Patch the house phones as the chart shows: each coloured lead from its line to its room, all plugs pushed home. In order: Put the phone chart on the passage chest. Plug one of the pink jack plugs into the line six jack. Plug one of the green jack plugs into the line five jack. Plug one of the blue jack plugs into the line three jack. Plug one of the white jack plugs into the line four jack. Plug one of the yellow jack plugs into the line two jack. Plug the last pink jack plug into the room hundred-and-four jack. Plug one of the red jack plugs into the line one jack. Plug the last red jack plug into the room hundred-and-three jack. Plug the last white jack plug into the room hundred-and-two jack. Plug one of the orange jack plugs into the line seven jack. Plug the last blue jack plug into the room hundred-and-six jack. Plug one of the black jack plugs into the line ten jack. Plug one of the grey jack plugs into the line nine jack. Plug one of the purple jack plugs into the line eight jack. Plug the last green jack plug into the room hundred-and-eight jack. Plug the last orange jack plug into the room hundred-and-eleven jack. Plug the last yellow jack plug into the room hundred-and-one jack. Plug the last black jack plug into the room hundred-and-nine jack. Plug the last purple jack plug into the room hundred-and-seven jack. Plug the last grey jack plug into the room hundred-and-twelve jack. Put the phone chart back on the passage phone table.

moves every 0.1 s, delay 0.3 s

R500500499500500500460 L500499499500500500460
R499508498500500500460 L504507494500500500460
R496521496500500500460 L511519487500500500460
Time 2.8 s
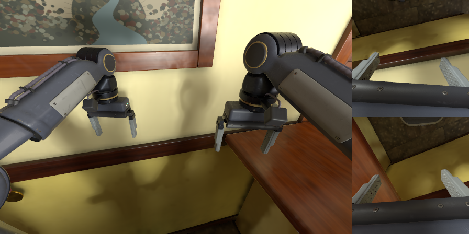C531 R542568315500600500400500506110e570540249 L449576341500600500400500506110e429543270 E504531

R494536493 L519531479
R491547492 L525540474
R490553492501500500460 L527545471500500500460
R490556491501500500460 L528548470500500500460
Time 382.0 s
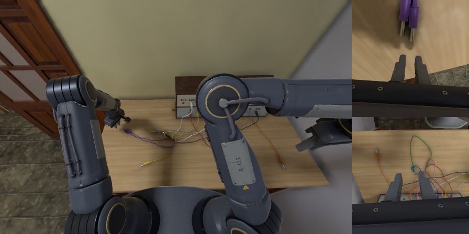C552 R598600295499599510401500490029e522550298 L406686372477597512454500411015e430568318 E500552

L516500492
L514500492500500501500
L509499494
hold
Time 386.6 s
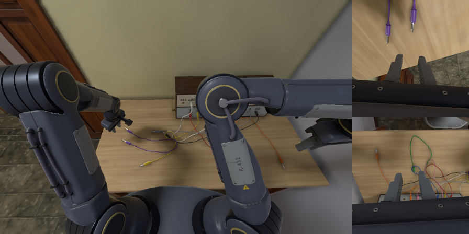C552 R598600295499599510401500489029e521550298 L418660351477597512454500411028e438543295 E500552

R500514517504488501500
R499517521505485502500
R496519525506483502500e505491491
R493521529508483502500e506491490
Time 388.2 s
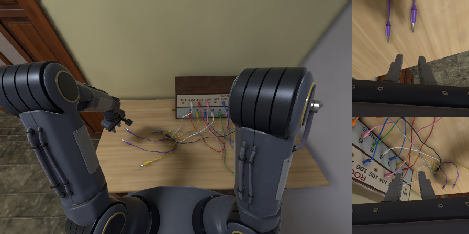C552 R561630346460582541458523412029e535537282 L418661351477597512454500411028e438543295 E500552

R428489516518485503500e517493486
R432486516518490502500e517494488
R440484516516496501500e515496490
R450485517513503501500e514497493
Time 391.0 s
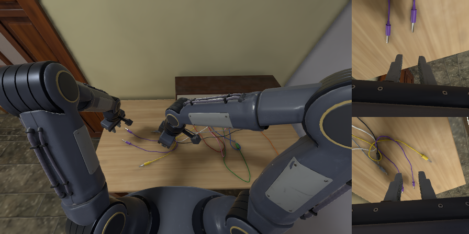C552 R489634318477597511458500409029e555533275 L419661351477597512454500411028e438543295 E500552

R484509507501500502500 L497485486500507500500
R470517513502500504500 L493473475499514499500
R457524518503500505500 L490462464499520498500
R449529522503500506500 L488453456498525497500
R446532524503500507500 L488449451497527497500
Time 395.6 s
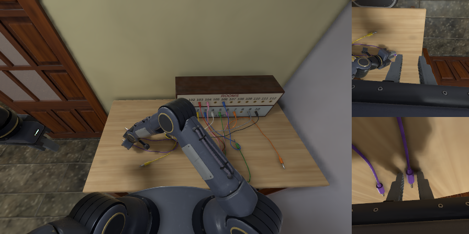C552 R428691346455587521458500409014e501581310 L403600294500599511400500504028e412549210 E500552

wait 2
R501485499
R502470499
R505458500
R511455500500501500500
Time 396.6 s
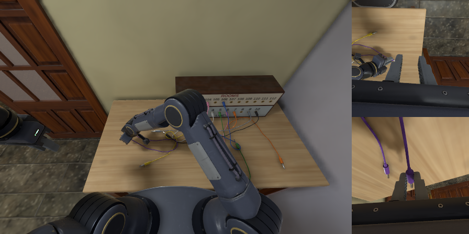C552 R433671347455586522457500410013e509566306 L404600294500599511400500504028e412549210 E500552

R545451506500505500500
R549454507500506500500
R552460507500507500500
R556465508500509499500
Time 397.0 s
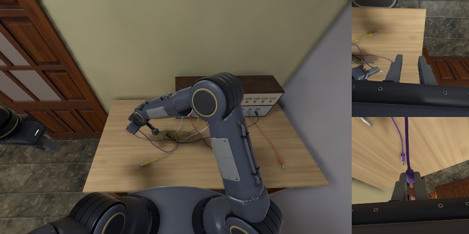C552 R447652349456586524452500412013e522554303 L403600294500599511400500504028e412549210 E500552

R560473508499510499500
R563479509499512500500
R566487510500514500500
R566493510500515500500
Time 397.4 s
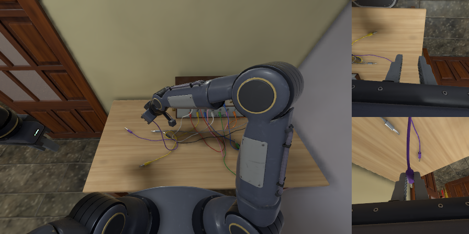C552 R468636352459586529443500418013e540542295 L403600294500599511400500504028e412549210 E500552

R568497510500515500500 L501499499
R568499510500516500500
R569500510500516499500
R568500509500516499500
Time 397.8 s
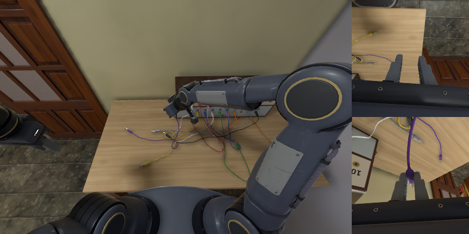C552 R495632357465586536428499431013e555537286 L403600294500599511400500504028e412549210 E500552

R568500510500516500500
R567500509500516500500
R567500509500515500500
R567501509500515499500
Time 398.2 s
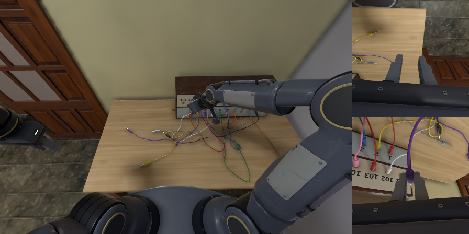C552 R526632362475586544413499451013e567535278 L403600294500599511400500504028e412549210 E500552

R568506510500515499500
R566512509500514500500
R565519508500513500500
R563524508500511500500
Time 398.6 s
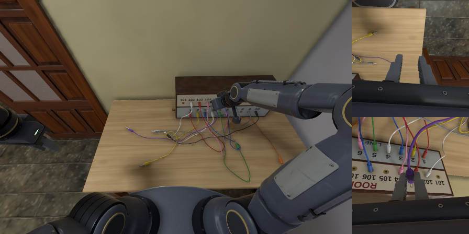C552 R550632365484587548405500468013e572536275 L403600294500599511400500504028e412549210 E500552

R558531507500509499500
R555536507500508499500
R551542506501506500500
R548545506501505500500
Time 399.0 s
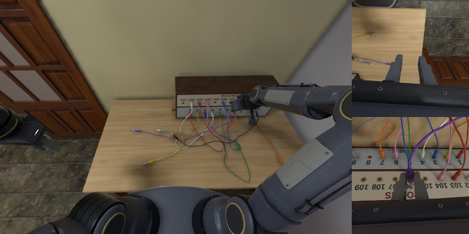C552 R576641369492587549401499485013e578539279 L403600294500599511400500504028e412549210 E500552

R544545506500504500500
R538542508500504500500
R526537511
R515531515
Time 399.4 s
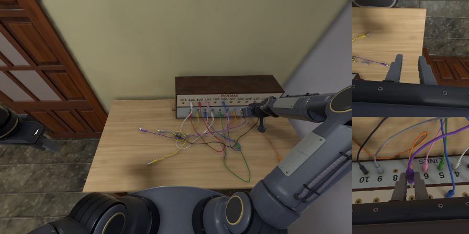C552 R599661373497587550400499494013e592553291 L403600294500599511400500504028e412549210 E500552

R505525517
R500520516
R499512510
hold
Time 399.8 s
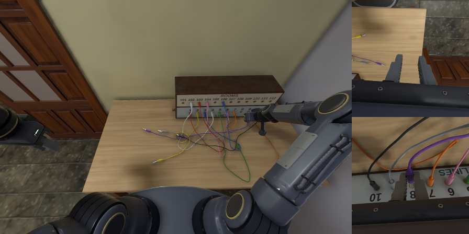C552 R607675379497587550400499496013e599565299 L403600294500599511400500504028e412549210 E500552

hold
hold
hold
hold
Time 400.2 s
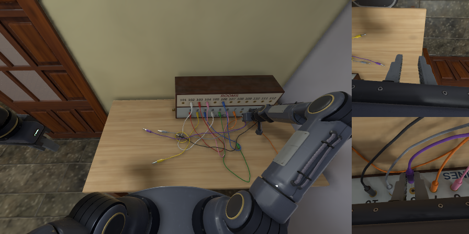C552 R606678381498587550400499497013e599568302 L403600294500599511400499504028e412549210 E500552

hold
R500499500
R499498503
R499497506
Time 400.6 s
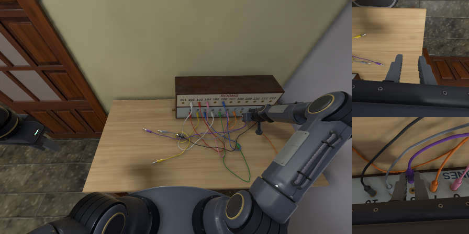C552 R606678381498587550400499497013e599568302 L403600294500599511400499504028e412549210 E500552

R499497508
R500498507
R500499506
R500499505
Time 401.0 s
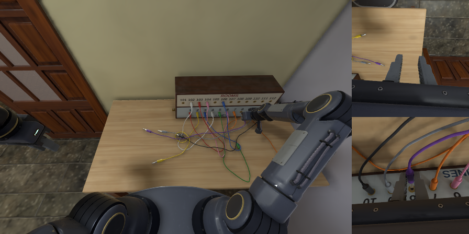C552 R606678384498587550400499496013e598568303 L403600294500599511400499504028e412549210 E500552

R500499504
R500499503
R500499502
hold
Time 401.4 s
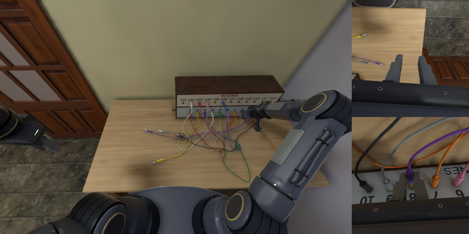C552 R606678386498587550400499496013e597569304 L403600294500599511400499504028e412549210 E500552

hold
hold
hold
R500499503
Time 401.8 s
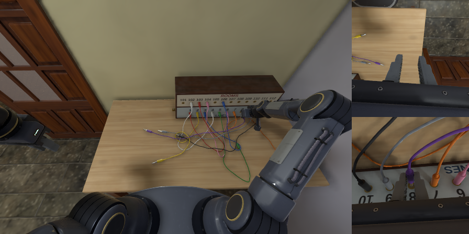C552 R606678387498587550400499497013e597570305 L403600294500599511400499504028e412549210 E500552

R500499507
R500499510
R500499512501501499500
R500499513
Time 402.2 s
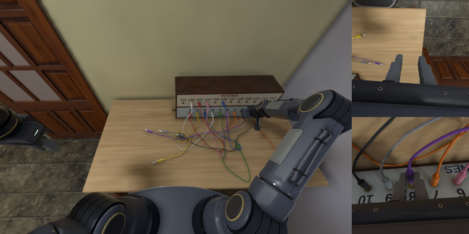C552 R606678388497587550400499496013e597570305 L403600294500599511400499504028e412549210 E500552

R500498514
R500498515
R500497517
R500498514
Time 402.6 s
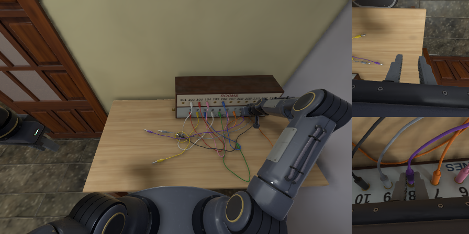C552 R606678391498588548400499497013e595572309 L403600294500599511400500504028e412549211 E500552

R500497511
hold
hold
hold
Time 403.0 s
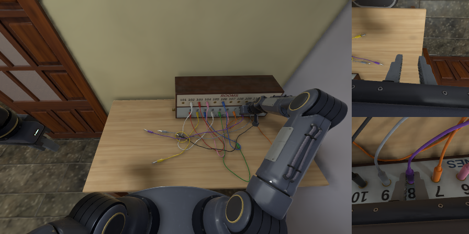C552 R606678394498588548400499497013e593573311 L403600294500599511400499504028e412549211 E500552

R500498507
R500499503
R500499501
R500500499502500500516
hold
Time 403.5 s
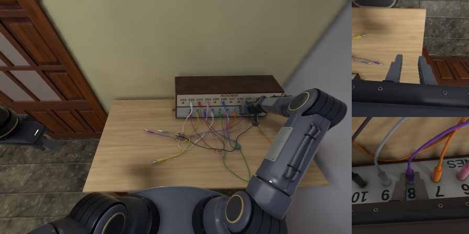C552 R606678393498588548400500497013e593573310 L403600294500599511400499504028e412549210 E500552

hold
hold
hold
hold
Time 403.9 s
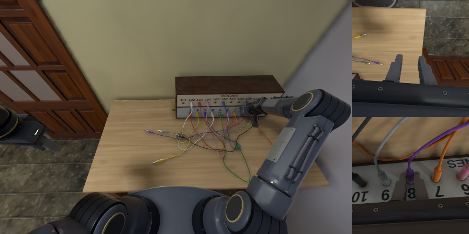C552 R606678393499587550400500497013e595572309 L403600294500599511400499504028e412549210 E500552

hold
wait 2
R500487492
R500475485
R500465480
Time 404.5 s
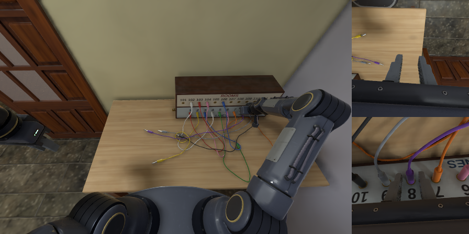C552 R606678393498587550400500497029e595572309 L403600294500599511400499504028e412549210 E500552

R499461479
R498452479499499500500
R497445477498499500500
R496441470497499500500
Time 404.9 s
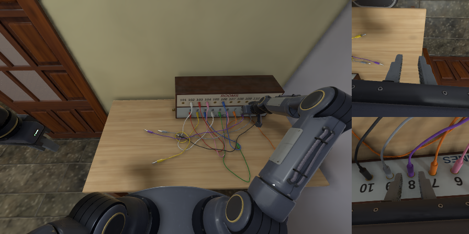C552 R606670388499586550400500497029e594565303 L403600294500599511400499504028e412549210 E500552

R494444463496498500500
R492453453495498500500
R491465445493497500500
R490478438491496500500
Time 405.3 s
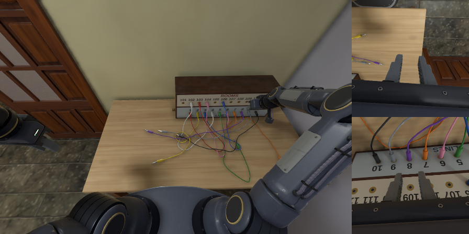C552 R605645376498588548400500496029e588546284 L403600294500599511400499504028e412549210 E500552

R490490433490495499494
R489507434490495499500
R490521438490496499500
R492539449492497500500
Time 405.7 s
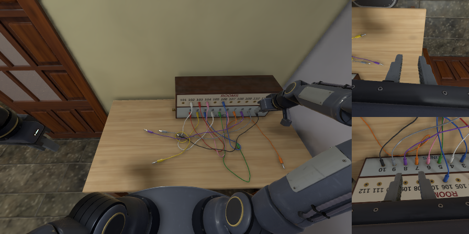C552 R601633357497591541400500492029e584538269 L403600294500599511400499504028e412549210 E500552

R494552460495498500500
R495558470497499500500
R496559475
R497548481
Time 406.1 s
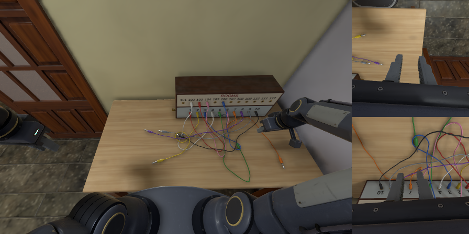C552 R597643331496596528401500486023e582536260 L403600294500599511400500504028e412549210 E500552

R498534486499500499500
R499517492
R499506497
hold
